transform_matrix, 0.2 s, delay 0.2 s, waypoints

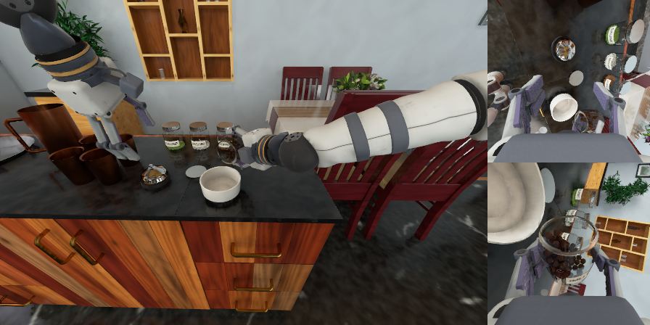R 543 33 114, 77 53 -36, 23 30 92, 77. L 453 242 185, 40 -3 -91, 90 -14 41, 86. Camera 126 2 339, 83 2 -56, 2 -100 0
right matrix: -0.597 0.233 0.768 0.543 0.795 0.300 0.527 0.033 -0.107 0.925 -0.365 0.114; gripper: 0.077
left matrix: 0.138 0.904 0.405 0.453 0.990 -0.136 -0.034 0.242 0.024 0.406 -0.914 0.185; gripper: 0.086

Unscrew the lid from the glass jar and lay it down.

right matrix: -0.627 0.122 0.769 0.541 0.741 0.398 0.541 0.040 -0.240 0.909 -0.340 0.115; gripper: 0.060
left matrix: 0.138 0.903 0.407 0.453 0.990 -0.136 -0.035 0.242 0.024 0.408 -0.913 0.186
